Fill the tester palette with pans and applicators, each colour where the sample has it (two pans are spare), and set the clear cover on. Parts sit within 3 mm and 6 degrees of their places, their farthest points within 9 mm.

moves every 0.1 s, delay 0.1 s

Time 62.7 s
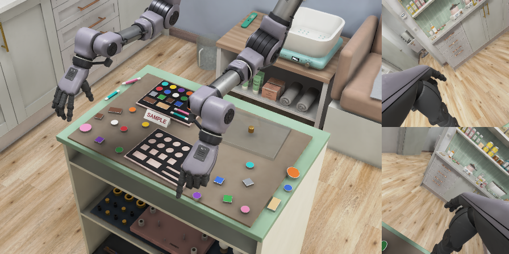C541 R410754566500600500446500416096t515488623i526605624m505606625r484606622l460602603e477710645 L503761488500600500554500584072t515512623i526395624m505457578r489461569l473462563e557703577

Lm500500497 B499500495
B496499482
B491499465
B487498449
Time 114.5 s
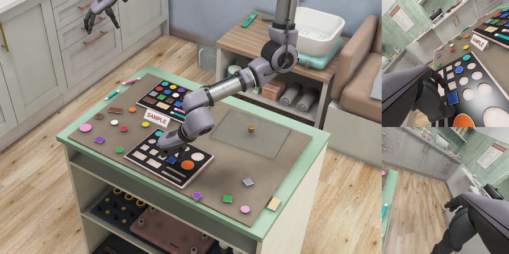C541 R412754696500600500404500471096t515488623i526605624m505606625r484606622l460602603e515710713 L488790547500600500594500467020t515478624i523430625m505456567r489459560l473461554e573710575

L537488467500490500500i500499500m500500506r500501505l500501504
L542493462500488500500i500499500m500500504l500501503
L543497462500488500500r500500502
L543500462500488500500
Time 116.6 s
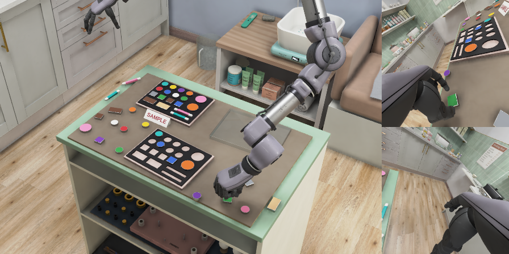C541 R412754696500600500404500471096t515488623i526605624m505606625r484606622l460602603e515710713 L531796509500600500600500508021t515478624i523429625m505456574r489460566l473463559e599695553

L500503500
L499506499
L499509499
L500509498t500498500i500501500
L500508499t500495500i500504500
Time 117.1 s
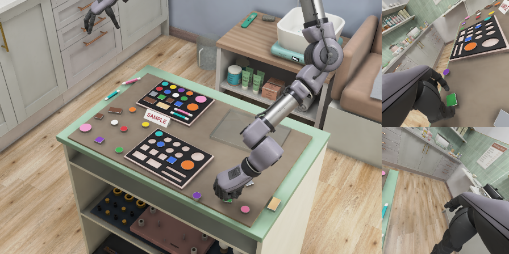C541 R412754696500600500404500471096t515488623i526605624m505606625r484606622l460602603e515710713 L530798509500600500600500508021t515478624i523429625m505456574r489460566l473463559e595697554

L500506500t500495500
Lt500495500i500504500
Lt500496500i500504500
Lt500498500i500502500
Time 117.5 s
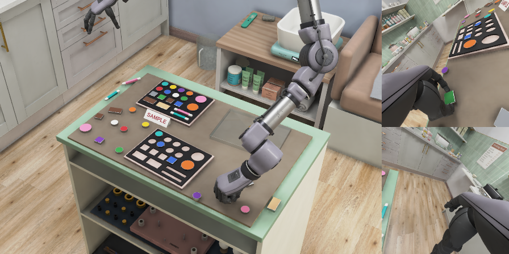C541 R412754696500600500404500471096t515488623i526605624m505606625r484606622l460602603e515710713 L530800509500600500600500508013t515473625i522433626m505456574r489460566l473463559e594697554

Lt501496499i500503499m500500499
Lt501493498i500506498m500500497r500500497l500500498
hold
L500497500t500493498i499507498m500500497r500500497l500500497
L500493500m500500497r500500497
L498485502500501500500m500500497l500500498
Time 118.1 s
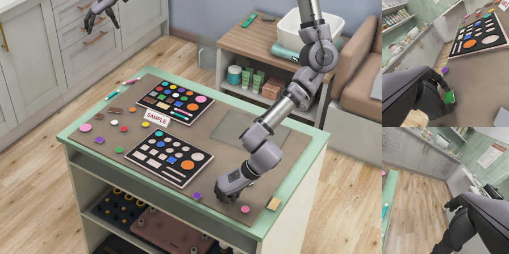C541 R412754696500600500404500471096t515488623i526605624m505606625r484606622l460602603e515710713 L530799509500600500600500508012t514472624i522434625m505456571r489460563l473463556e595697554

L493479506500502500500t502494499m500500497r500500497l500500498
L482475515500504500500
L471476525500506500500m500500497r500499498l500499498
L462481533500508500500
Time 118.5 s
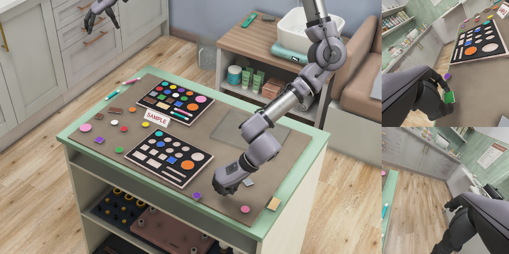C541 R412754696500600500404500471096t515488623i526605624m505606625r484606622l460602603e515710713 L524790514500600500600500502012t515472624i522434625m505456567r489459559l473462554e600696555

L460488535500509500500
L458493536500509501500m500499499r500499499l500499499
L457496537500509501500
L457498537500509500500
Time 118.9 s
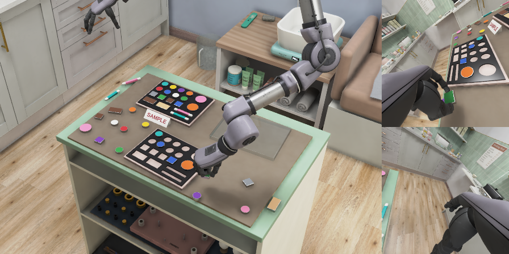C541 R412754696500600500404500471096t515488623i526605624m505606625r484606622l460602603e515710713 L507786529500600500599500490012t515472624i522434625m505455565r488458558l473461552e593703563

L458499536500509500500
L457500537500509500500
L458501537501509500500
L457501537501509500500
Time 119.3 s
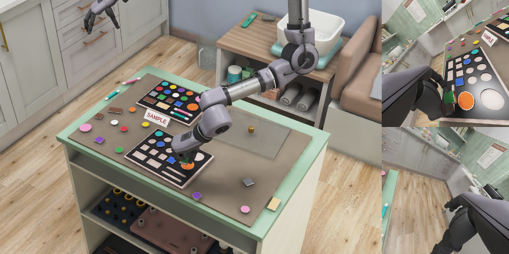C541 R412754696500600500404500471096t515488623i526605624m505606625r484606622l460602603e515710713 L492786542500600500598500479012t515472624i522434625m505455565r488458558l473461552e578710574

L457501536500509500500
L459506535500508500500
L464511532500508500500
L474515524500506500500
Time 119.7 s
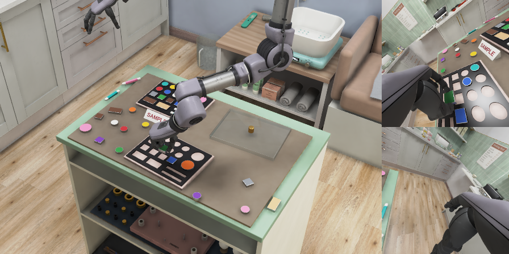C541 R412754696500600500404500471096t515488623i526605624m505606625r484606622l460602603e515710713 L475788556500600500594500467012t515472624i522434625m505455565r488458558l473461552e560712583

L483516514
L493514506500501500500
L498510501
L500506500
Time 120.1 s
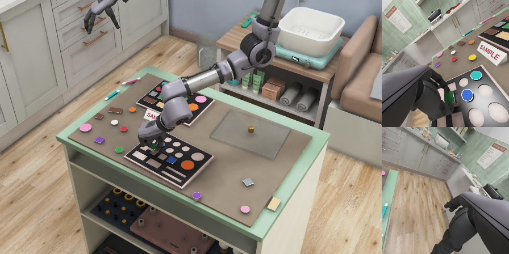C541 R412754696500600500404500471096t515488623i526605624m505606625r484606622l460602603e515710713 L468794562500600500593500463012t515472624i522434625m505455565r488458558l473461552e553710585

L500503500
L500501500
hold
hold
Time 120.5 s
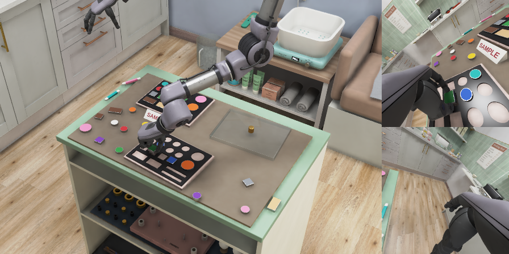C541 R412754696500600500404500471096t515488623i526605624m505606625r484606622l460602603e515710713 L468795562500600500593500463012t515472624i522434625m505455565r488458558l473461552e553710585

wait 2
L501501499
L501502499
L501503499
L500504500t501495499i500505499
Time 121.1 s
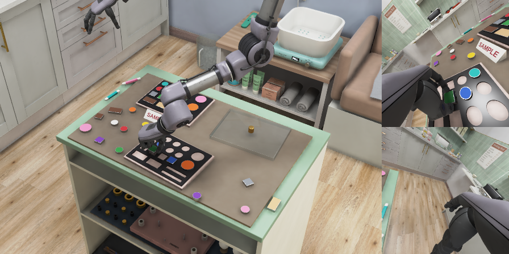C541 R412754696500600500404500471096t515488623i526605624m505606625r484606622l460602603e515710713 L469796561500600500593500463012t515472624i522434625m505455565r488458558l473461552e552710585

L500504500t500498500i500502500
Lt500501500i500499500
hold
Lt500501500i500499500
Lt500501500i500499500
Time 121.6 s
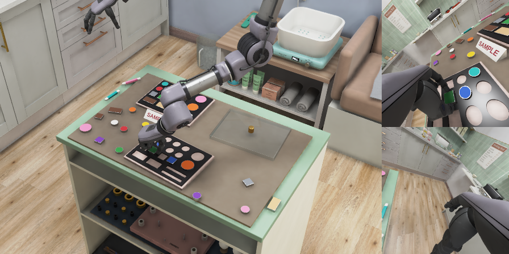C541 R412754696500600500404500471096t515488623i526605624m505606625r484606622l460602603e515710713 L469797561500600500593500463014t515473624i522432625m505455565r488458558l473461552e552710585

L500500500t500502500
hold
hold
Li500501500
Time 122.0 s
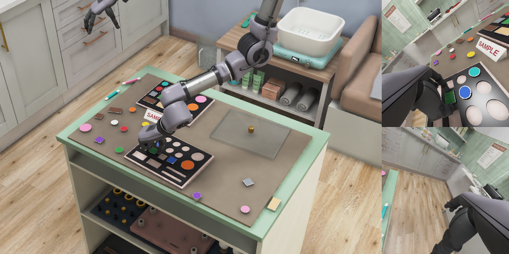C541 R412754696500600500404500471096t515488623i526605624m505606625r484606622l460602603e515710713 L469797561500600500593500463016t515475624i522432625m505455565r488458558l473461552e552710585

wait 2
L500495500
L502489499t500501500
L510482496500502500500t500504500i500497500m500501504r500501503l500501503
L520478491500504500500m500501506r500501505l500501505
L535481485500506500500i500497500m500501507r500501506l500501505
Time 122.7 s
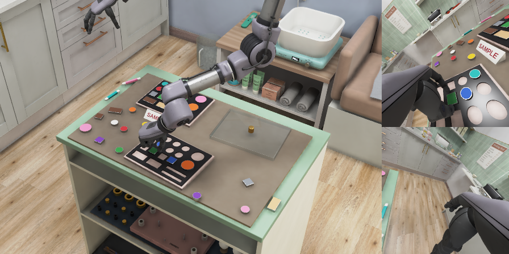C541 R412754696500600500404500471096t515488623i526605624m505606625r484606622l460602603e515710713 L472790560500600500592500460020t515478624i523430625m505456568r488459560l473462555e559711584

L546487480500508500500m500500505r500501505l500501504
L552493478500510500500m500500503
L554496476500510500500m500500502
L553499477501510500500r500500501
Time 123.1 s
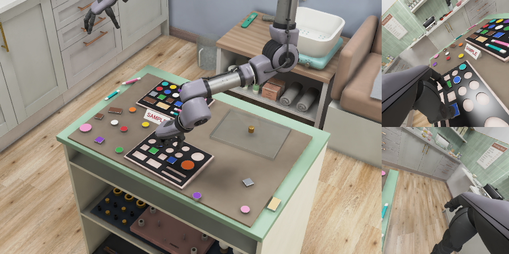C541 R412754696500600500404500471096t515488623i526605624m505606625r484606622l460602603e515710713 L490786553500600499587500451021t515479624i523429625m505456573r489460565l473463559e578710574

L555500476501510499500
L554500476500510499500
L554500477500509500500
L554500477501509500500
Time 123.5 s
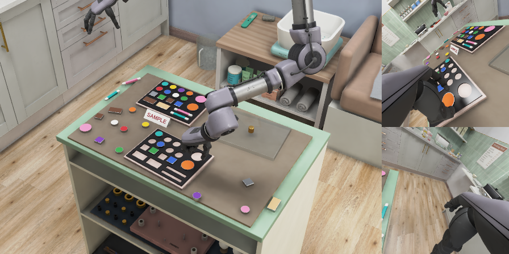C541 R412754696500600500404500471096t515488623i526605624m505606625r484606622l460602603e515710713 L514786542500600499578500438021t515479624i523429625m505457574r489460566l473463559e594702561

L554501476501510500500
L552503477500510500500
L552506478500509500500
L547511480500508499500
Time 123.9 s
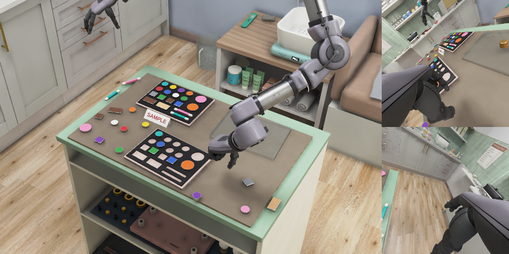C541 R412754696500600500404500471096t515488623i526605624m505606625r484606622l460602603e515710713 L534787534499600499570500429021t515479624i523429625m505457574r489460566l473463559e604691550

L539516482500507499500
L524518489500505500500
L511517496
L503512500
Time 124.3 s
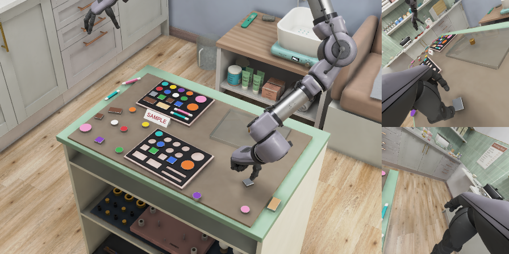C541 R412754696500600500404500471096t515488623i526605624m505606625r484606622l460602603e515710713 L548793528499600500564500423021t515479624i523429625m505457574r489460566l473463559e603691549

L500507500
L500503499500500499500
hold
hold
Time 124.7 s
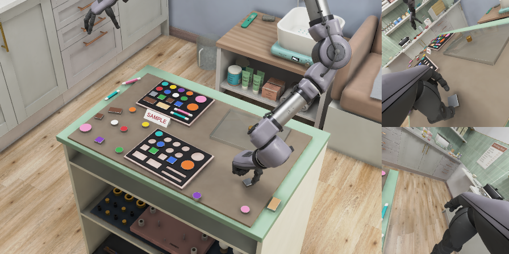C541 R412754696500600500404500471096t515488623i526605624m505606625r484606622l460602603e515710713 L548796528500600500564500423021t515479624i523429625m505457574r489460566l473463559e601692550

hold
hold
L500503500
L500507500
L499510499
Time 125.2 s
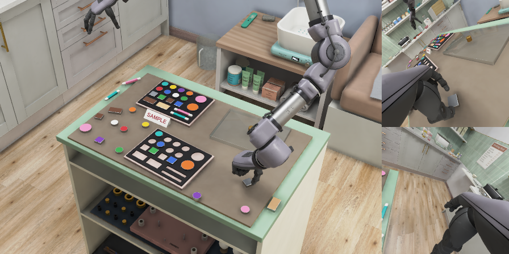C541 R412754696500600500404500471096t515488623i526605624m505606625r484606622l460602603e515710713 L548796528500600500564500423021t515479624i523429625m505457574r489460566l473463559e600693551

L499510499t500498500i500501500
L499508499t500495500i499504500
L500506500
Lt500496500i499504500
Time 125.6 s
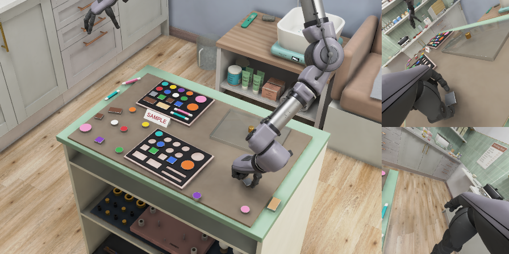C541 R412754696500600500404500471096t515488623i526605624m505606625r484606622l460602603e515710713 L548800528500600500564500423015t515475624i522432625m505457574r489460566l473463559e596695552

Lt500496500i499504500
Lt500496500i499504500
Lt501498500i500502500
Lt501494498i500506498m500500498r500500498l500499499
Lm500500497r500500497l500500497
L500497500t501492498i500508498m500500497r500500497
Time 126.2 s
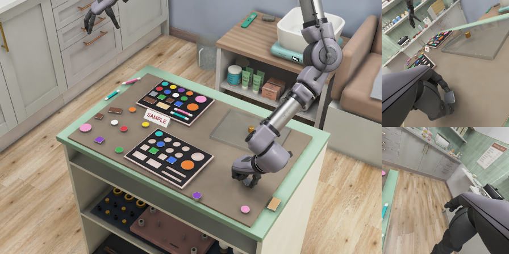C541 R412754696500600500404500471096t515488623i526605624m505606625r484606622l460602603e515710713 L548800528500600500564500423012t515473624i522434625m505457573r489460565l473462558e596695552

L499492500m500500497r500500497l500500498
L497485501500499500500m500500497r500500497l500500498
L492479504500498500500m500500497r500500497l500500498
L478475510500496500500
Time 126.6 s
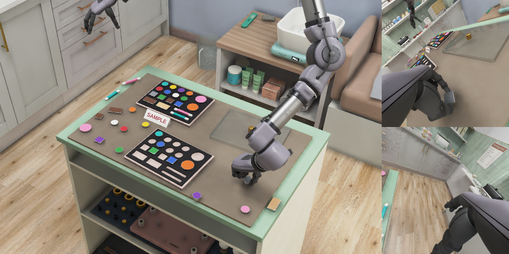C541 R412754696500600500404500471096t515488623i526605624m505606625r484606622l460602603e515710713 L547796528500600500565499424012t515472624i522434626m505456569r489460561l473463555e601692550

L464476517500495500500m500500497r500499498l500499498
L453480522501493501500
L450488524501492501500
L448493524500491500500m500499498r500499499l500499499
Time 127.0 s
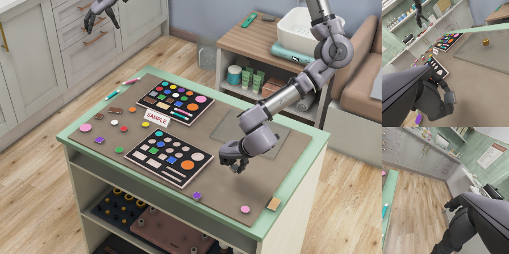C541 R412754696500600500404500471096t515488623i526605624m505606625r484606622l460602603e515710713 L532787535500600500571500429012t515472624i522434626m505456566r488459558l473462553e601695554

L449497524500492500500
L447498525500492501500
L449500524500492501500
L449500524500491500500
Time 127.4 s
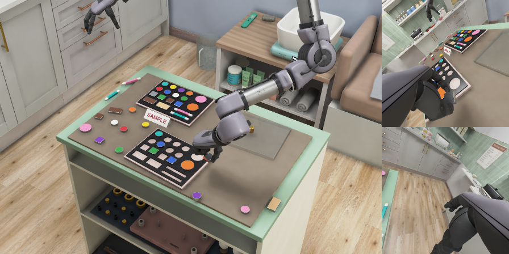C541 R412754696500600500404500471096t515488623i526605624m505606625r484606622l460602603e515710713 L510786545500600500578500438012t515472624i522434626m505455564r488458558l472461552e589705565

L449500524499491500500
L447500525499492500500
L448500525500492500500
L448500524500492500500
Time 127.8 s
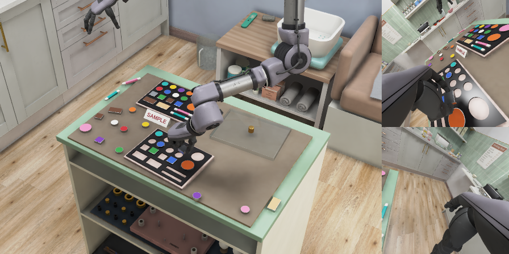C541 R412754696500600500404500471096t515488623i526605624m505606625r484606622l460602603e515710713 L489786554500600500585500448012t515472624i522434626m505455564r488458558l472461552e572711577

L448501524499491500500
L451505523499492500500
L454510522500493500500
L465515516500495501500
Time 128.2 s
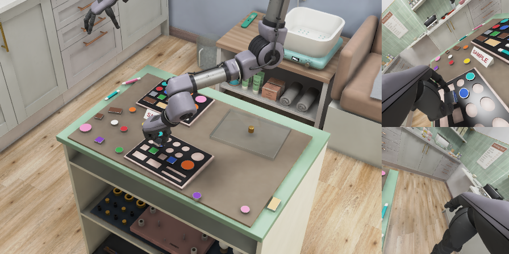C541 R412754696500600500404500471096t515488623i526605624m505606625r484606622l460602603e515710713 L468788564501600500591500458012t514472624i522434626m505455564r488458558l472461552e553711587

L478517511499496501500
L492515505
L498510501
L500506499
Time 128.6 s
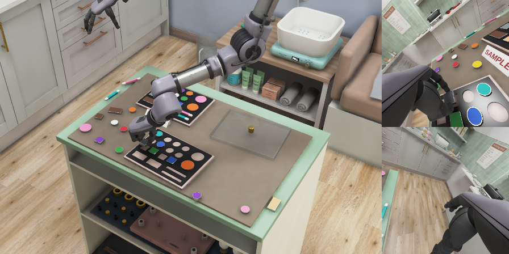C541 R412754696500600500404500471096t515488623i526605624m505606625r484606622l460602603e515710713 L460794568500600500593500462012t514472624i522434626m505455564r488458558l472461552e545709589

hold
L500502500
hold
L500500500
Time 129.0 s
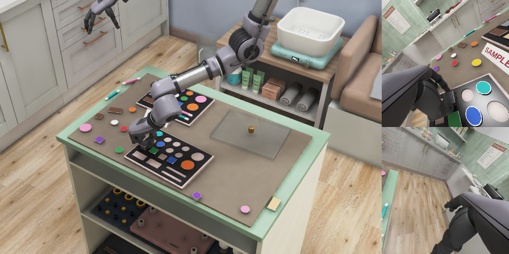C541 R412754696500600500404500471096t515488623i526605624m505606625r484606622l460602603e515710713 L460795568500600500593500462012t514472624i522434626m505455564r488458558l472461552e545709589

hold
hold
hold
L500500500498499499500
L501501500496498499500
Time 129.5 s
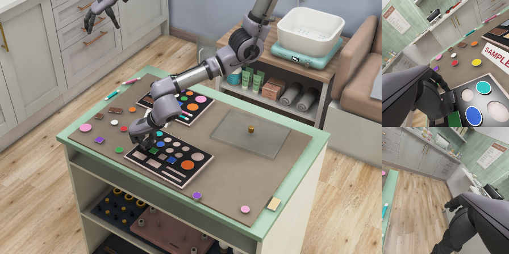C541 R412754696500600500404500471096t515488623i526605624m505606625r484606622l460602603e515710713 L460795567500600498593499463012t514472624i522434626m505455564r488458558l472461552e545709589

L501501501495498499500
L501502500496498499500
L500503500
L500504500t501495499i500506498
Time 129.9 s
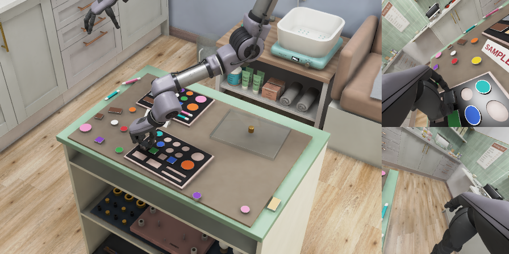C541 R412754696500600500404500471096t515488623i526605624m505606625r484606622l460602603e515710713 L461796567502600494594496465012t514472624i522434626m505455564r488458558l472461552e545709592

L500503500t500498500i500502500
L500502500t500501500i500499500
hold
Lt500501500i500498500
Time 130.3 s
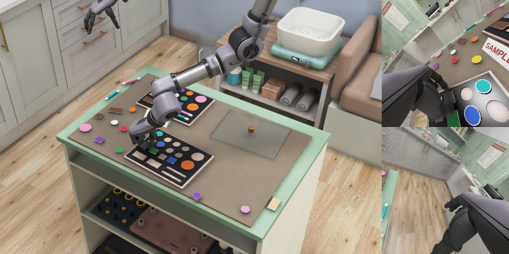C541 R412754696500600500404500471096t515488623i526605624m505606625r484606622l460602603e515710713 L460796567501600493594496465014t515474624i522434625m505455564r488458558l472461552e545709592

L501501500t500501500i500498500
Lt500502500i500497500
L500501501t500503500i500497500
hold
Lt500503500
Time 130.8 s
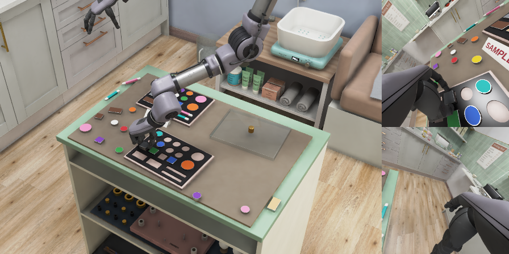C541 R412754696500600500404500471096t515488623i526605624m505606625r484606622l460602603e515710713 L460796568502600493594496465016t515475624i522432625m505455564r488458558l472461552e545709592

Lt500503500i500498501
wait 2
L501496500i500497501
L503490499t500504500i501495500
L510482494i500497500
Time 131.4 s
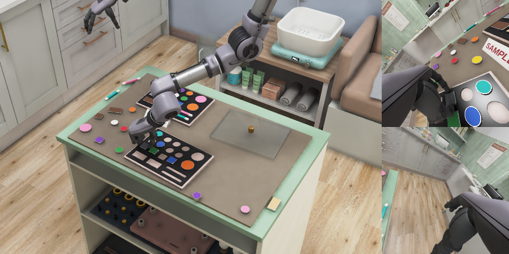C541 R412754696500600500404500471096t515488623i526605624m505606625r484606622l460602603e515710713 L461795568502600494594496465019t515477624i523430626m505455564r488458558l472461552e546710592

L519478488t500501500i500499499m500501504r500501504l500501503
L534481480i500501500m500500506r500501505l500501505
L545486473501499500500m500500506r500501505l500501505
L550493470t500500501m500500506r500501504l500501504
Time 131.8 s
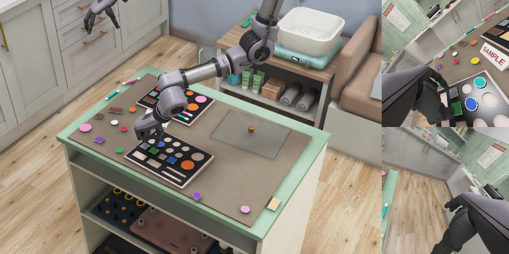C541 R412754696500600500404500471096t515488623i526605624m505606625r484606622l460602603e515710713 L470787562502600493594496465022t515479624i523428626m505456569r489459562l473462556e562713588

L551497469501499500500r500501503
L551499470501499500500
L552500469501499500500m500500501r500500501l500500501
L551500470502499501500
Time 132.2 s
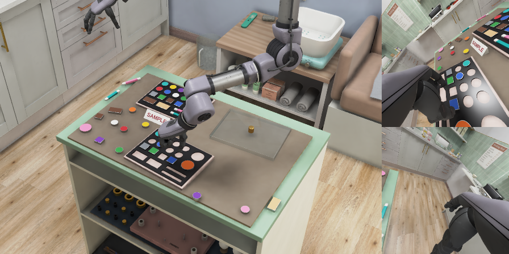C541 R412754696500600500404500471096t515488623i526605624m505606625r484606622l460602603e515710713 L491786550501600494594497467022t515479625i523429626m505456574r489460565l473463559e582710577

L551500469
L550500470501499500500
L551501469501499500500
L551501470501499500500
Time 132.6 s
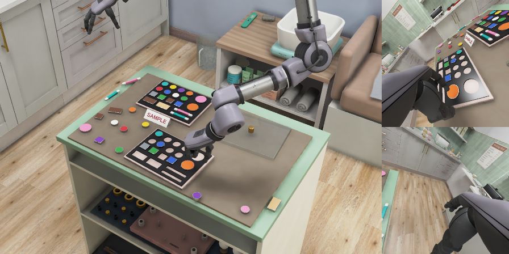C541 R412754696500600500404500471096t515488623i526605624m505606625r484606622l460602603e515710713 L512786538501600496595498468022t515479625i523429626m505456574r489460566l473463560e600701563

L551500469501499500500
L551500470501499500500
L552500469501499500500
L551501471501499500500
